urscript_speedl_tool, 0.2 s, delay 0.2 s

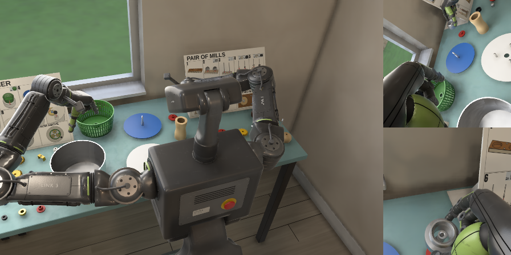R -20 972 1244, -41 90 13, 31 0 95, 32, tips 15 14 124, 15 77 125, 6 45 63, -10 43 56, -22 42 51. L -319 782 872, -7 100 4, -52 0 -85, 72, tips 15 12 123, 16 -105 124, 6 -44 74, -10 -40 66, -21 -39 60. Base. Camera 1079, 4 67 74, 100 -6 0

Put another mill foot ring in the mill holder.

speedl(in_tool([-0.040, -0.137, -0.119, 0.47, 0.02, -0.96]), a=5) # right
rq_move(210) # right
set_thumb([0.000, 0.000, 0.000]) # right
set_index([0.000, 0.000, 0.000]) # right
set_middle([0.000, 0.000, 0.000]) # right
set_ring([0.000, 0.000, 0.000]) # right
set_little([0.000, 0.000, 0.000]) # right
speedl(in_tool([0.000, 0.000, 0.000, 0.00, 0.00, 0.00]), a=5) # left
rq_move(65) # left
set_thumb([0.000, 0.000, 0.000]) # left
set_index([0.000, 0.000, 0.000]) # left
set_middle([0.000, 0.000, 0.000]) # left
set_ring([0.000, 0.000, 0.000]) # left
set_little([0.000, 0.000, 0.000]) # left
set_base([0.000, 0.000, 0.00])
